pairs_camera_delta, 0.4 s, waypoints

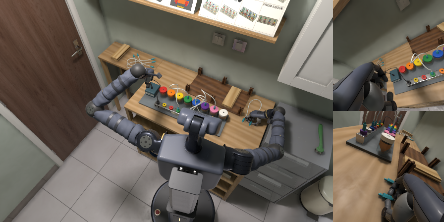R 601 89 1573, -17 67 73, -80 -53 30, 2, tips 18 34 106, 19 57 107, 7 44 73, -10 40 65, -22 39 59. L -95 -164 1291, 2 58 82, -25 79 -56, 15, tips 17 -26 106, 17 -68 108, 7 -44 74, -10 -41 66, -21 -39 60. Base. Camera 2204, -3 -58 -81

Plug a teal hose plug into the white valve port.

R: position x=+0 y=-2 z=-2 rotation rx=+0.1 ry=+0.0 rz=+0.1 grip=-2 thumb thumb_x=+1 thumb_y=+13 thumb_z=-6 index index_x=+3 index_y=-12 index_z=-6 middle middle_x=+0 middle_y=+0 middle_z=-4 ring ring_x=+0 ring_y=+0 ring_z=-4 little little_x=+1 little_y=+1 little_z=-3 | L: position x=+0 y=+0 z=+0 grip=-1 thumb thumb_x=+0 thumb_y=+0 thumb_z=+0 index index_x=-1 index_y=+0 index_z=+0 middle middle_x=+0 middle_y=+0 middle_z=+0 ring ring_x=+0 ring_y=+0 ring_z=+0 little little_x=+0 little_y=+0 little_z=+0 | base forward=+0 left=+0 turn_left=+0.0
